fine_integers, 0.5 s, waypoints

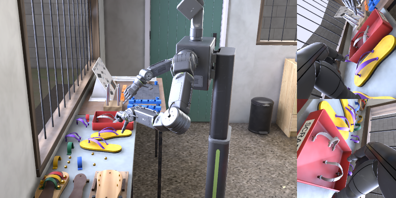R 492 -192 136, 56 -6 -83, 11 99 0, 55, tips 13 -7 104, 13 84 105, 5 37 62, -8 34 55, -18 33 50. L 404 177 133, 45 -13 -88, -48 80 -36, 57, tips 13 8 104, 13 -86 105, 5 -37 62, -8 -34 55, -18 -32 50. Base. Camera -185 1799 894, 25 -91 -34, -96 -26 1
49186,-19246,13572,1353,25445,-430,5522,1287,-740,10411,1285,8433,10537,517,3650,6235,-822,3383,5528,-1797,3265,4976,40357,17708,13259,-8081,25828,-3693,5663,1305,776,10385,1302,-8604,10488,530,-3690,6234,-841,-3360,5541,-1794,-3250,4994,0,0,0

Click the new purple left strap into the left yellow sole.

done
